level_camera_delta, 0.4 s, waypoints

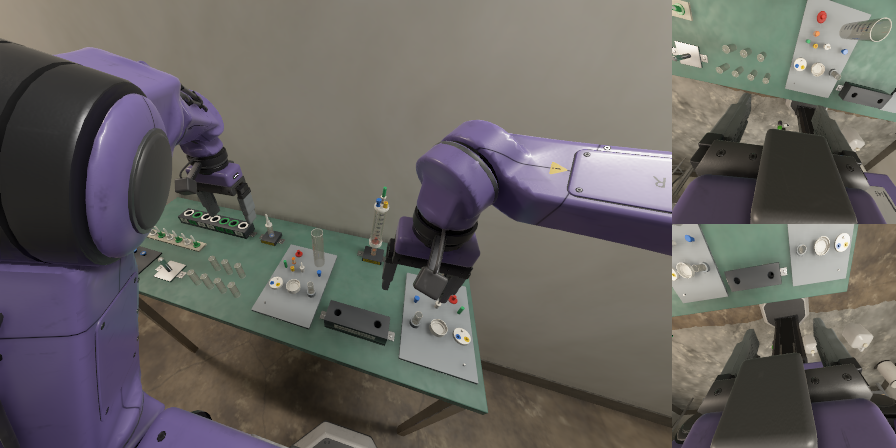R 128 322 200, 0 100 0, 97 0 -26, 79. L -246 341 405, 0 100 0, 97 0 -25, 89. Base. Camera 644, 0 68 73, 100 0 0

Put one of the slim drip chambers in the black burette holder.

R558635545500502500451 L606622475500503501441 B500500500
